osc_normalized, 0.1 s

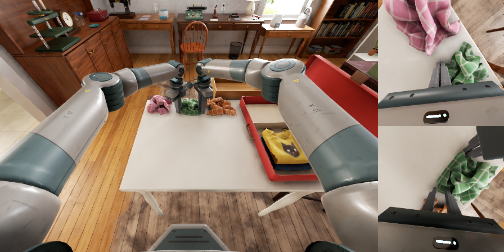R 769 -76 24, 0 0 -100, 92 40 0, 28. L 774 62 13, 0 0 -100, 85 -53 1, 2. Base. Head 0 48. Camera 136 0 590, 67 0 -75, 0 -100 0

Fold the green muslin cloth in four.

[-0.001, 0.003, 0.005, 0.000, 0.001, -0.020, 0.56, 0.000, 0.000, 0.000, 0.000, 0.000, 0.000, 0.97, 0.000, 0.000, 0.000, 0.000, 0.000]
